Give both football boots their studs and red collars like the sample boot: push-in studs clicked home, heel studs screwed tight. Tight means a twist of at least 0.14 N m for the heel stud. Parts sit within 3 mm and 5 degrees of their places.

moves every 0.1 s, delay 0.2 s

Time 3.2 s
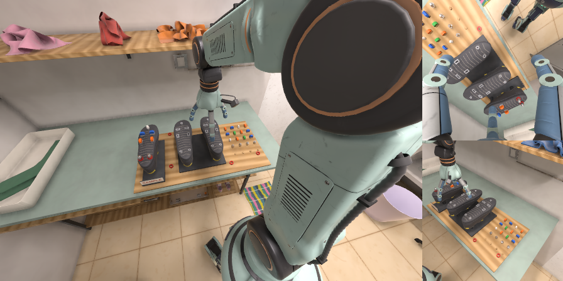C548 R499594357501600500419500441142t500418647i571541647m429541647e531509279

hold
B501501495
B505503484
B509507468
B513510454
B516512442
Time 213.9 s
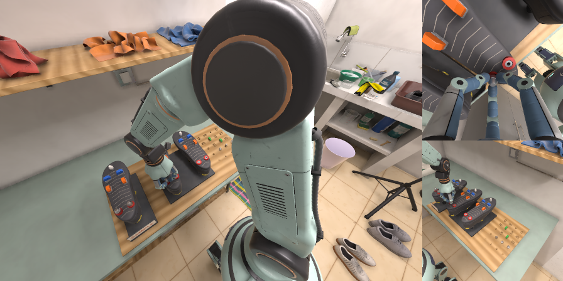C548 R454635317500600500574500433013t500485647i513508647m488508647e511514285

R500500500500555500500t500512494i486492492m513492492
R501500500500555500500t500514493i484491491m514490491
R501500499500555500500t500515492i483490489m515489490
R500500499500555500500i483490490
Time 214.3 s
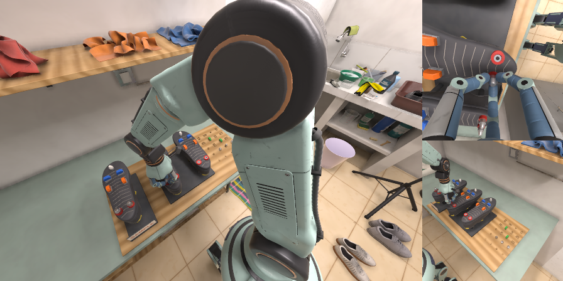C548 R454635317500600500510500400013t500486647i513507647m488508646e511514285

R500500500500554500500
R500499500500554500500i483491490
R500499499499554500500
R500500499499554500500
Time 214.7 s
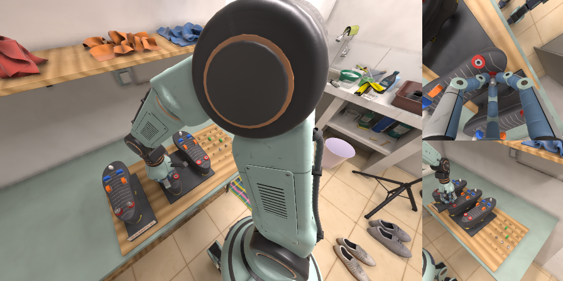C548 R454635317500600501433500426013t500486647i513507647m488508646e511514285

R500500500500555500500
R500499499500554500500
R500499499500555500500
R500500500500554500500
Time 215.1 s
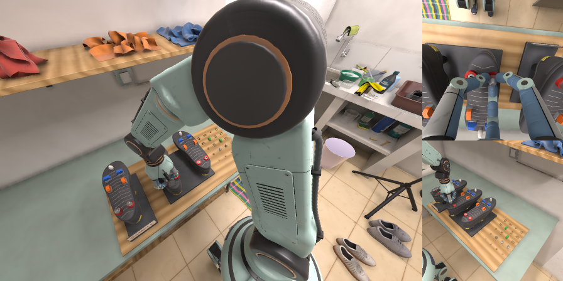C548 R454635317500600500400500500013t500486647i513507647m488508646e511514285

R500500500500554500500
R500499500500555500500
R500500500500555500500
R500500500500554500500
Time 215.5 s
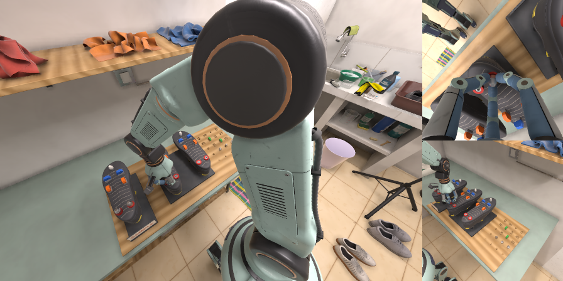C548 R454635317501600500433500574013t500486647i513508647m488508646e511514285

R500499500500554500500
R500500500500555500500
R500500500500555500500
R500500500500555500500
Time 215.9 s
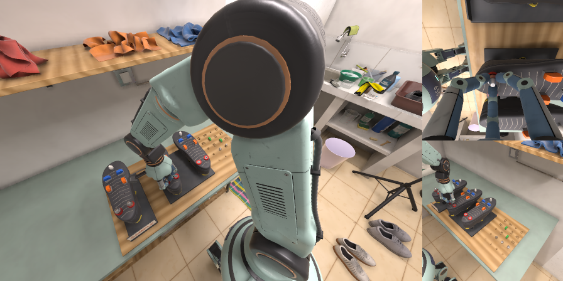C548 R454635317501600500510500599013t500486647i513508647m488508646e511514285

R500500500500555500500
R500500500501554500500
R500500500501554500500
R500500500500555500500
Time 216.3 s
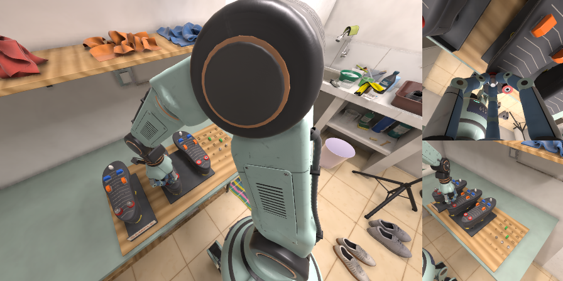C548 R454635317500600500581500559013t500486647i513507647m488508646e511514285

R500500500500555500500
R500500500500542500500
R501500500500520500500
hold
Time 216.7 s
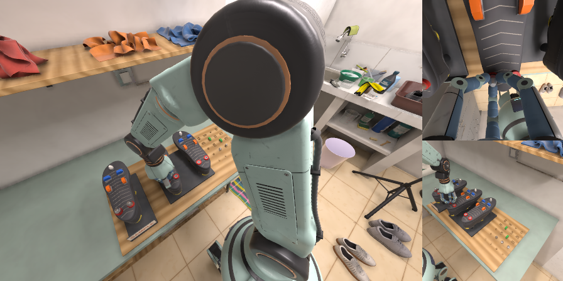C548 R454635317500600500598500483013t500486647i513508647m488508646e511514285

hold
R500499500500500500500t500511495i487493493m511491493
R500498500500499500500t500504498i495497498m504497498
R501498500500495500500t500499500i501500500m499501500
R501498500500489500500t500497500i503502500m497502500
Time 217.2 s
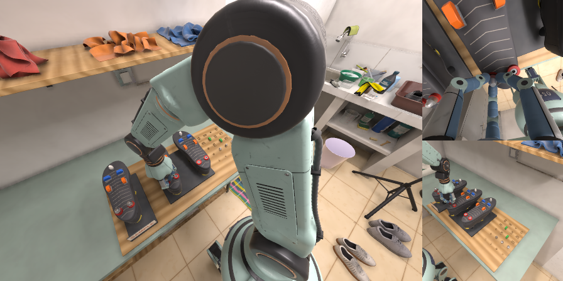C548 R454635317500600500596500473013t500486647i513508647m488508646e511514285

R500498500500471500500t500496500i504502500m496503500
R500499500500454500500t500491499i508505499m492505499
R500500500500447500500t500493499i506503500m494503500
R500500500500445500500
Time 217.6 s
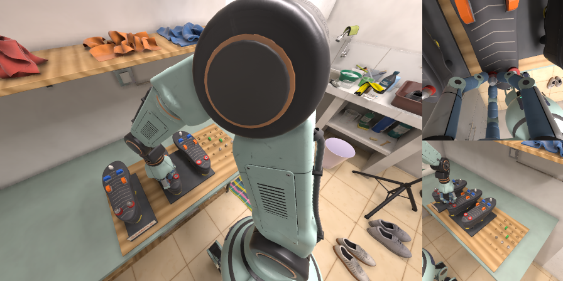C548 R454634317500600500600500505021t500481647i516509647m484510647e511514285

R500500500500445500500t500499500i501500500
R500500500500445500500t500501500
R500500500500444500500
R500500500500445500500
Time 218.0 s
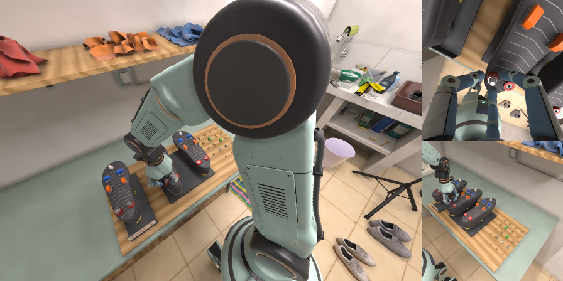C548 R454634317500600500563500578032t500475646i521512647m479512646e511514285

R500500500500445500500
R500500500500445500500
R500500500500445500500
R500500500500445500500
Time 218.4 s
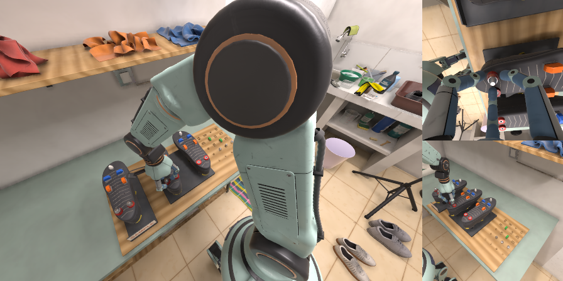C548 R454634317500600500484500599032t500476646i521512647m479512646e511514285

R500501500500445500500
R500501500500445500500
R500500500500445500500
R500500500500445500500
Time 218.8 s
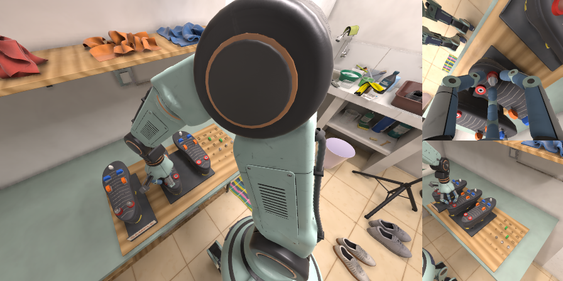C548 R454634317500600500415500553032t500476646i521512647m479512646e511514285

R500500500500445500500
R500500500500446500500
R500500500500445500500
R500500500500444500500
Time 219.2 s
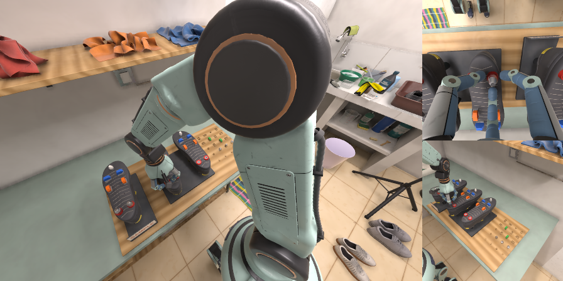C548 R454634317500600500404500473032t500476646i521512647m479512646e511514285

R500500500501444500500
R500500500501449500500
R500500500500469500500
R500500500500489500500
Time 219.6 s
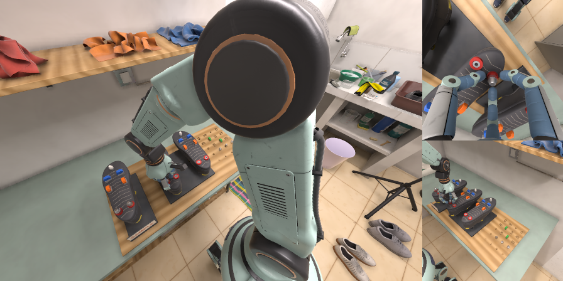C548 R454634317500600500456500410032t500476646i521512647m479512646e511514285

hold
hold
Rt500504500i496498500m504498500
hold
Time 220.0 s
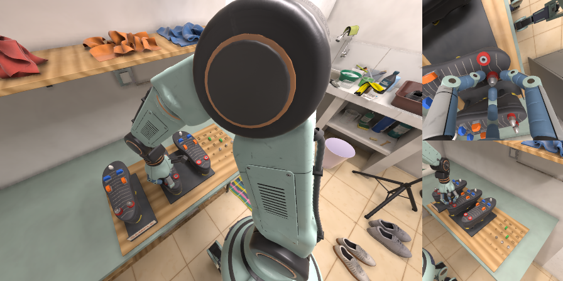C548 R454634317500600500473500404032t500476646i521512647m479512646e511514285

R500501500t500504500i496498500m504497500
Rt500504500i495498500m504497500
Rt500504500i496498500m504497500
R500500500500504500500t500504500i496498500m504498500
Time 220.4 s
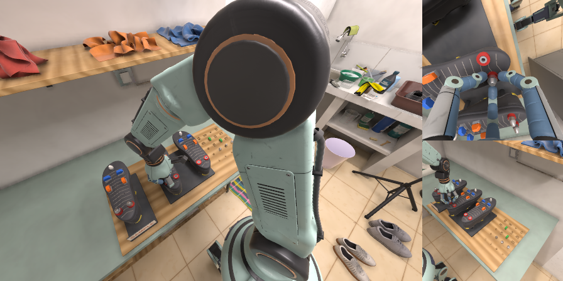C548 R454634317500600500473500404022t500481646i516509647m483509647e511514285

R500500500500522500500t500504500i495497500m504498500
R500500500500542500500t500499500m501500500
R500500500500550500500t500503499i496498498m504497498
R500500500500552500500t500508496i490495494m510493494
